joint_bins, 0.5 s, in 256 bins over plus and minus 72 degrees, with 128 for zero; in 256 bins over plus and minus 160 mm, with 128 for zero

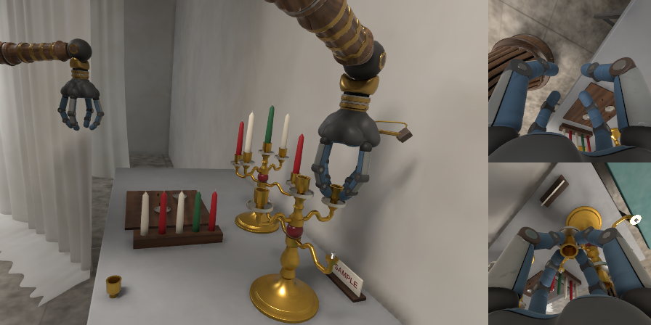R joints 65 86 -102 69 91 -78 -155, 712 -634 271, -1 1 -100, -93 35 1, 30, tips 0 -25 179, 25 0 179, 0 25 179, -25 0 179. L joints 84 66 -100 132 66 -98 -83, 471 359 259, 0 0 -100, 66 75 0, 59, tips 0 40 179, 39 0 179, 0 -39 179, -39 0 179. Torso joints 468. Camera 93 -936 468, 69 68 -24, 71 -69 11

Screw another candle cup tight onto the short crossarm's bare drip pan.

128 129 127 129 129 129 191 14 128 134 126 119 128 124 127 119 124 137 127 124 128 128 128 128 128 128 128 77 128 128 128 128 128 128 128 128 128 128 128 128 126
